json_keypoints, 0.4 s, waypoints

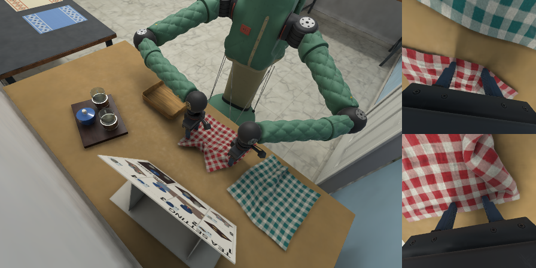R 803 26 813, 0 0 -100, 100 -10 0, 56. L 817 268 813, 0 0 -100, 97 -25 0, 56. Base. Camera 1325 276 1618, -54 -21 -81, -51 85 12
{"right": {"points": [802.7, 26.0, 933.2, 765.0, 29.6, 813.2, 840.5, 22.3, 813.2]}, "left": {"points": [816.2, 267.5, 933.3, 853.1, 258.2, 813.3, 779.9, 277.4, 813.2]}, "base": [0.0, 0.0, 0.000]}

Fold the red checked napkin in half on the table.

{"right": {"points": [802.6, 25.9, 930.1, 771.6, 29.2, 810.1, 833.4, 22.6, 810.0]}, "left": {"points": [816.1, 267.7, 930.8, 846.2, 260.1, 810.9, 786.7, 275.8, 810.7]}}
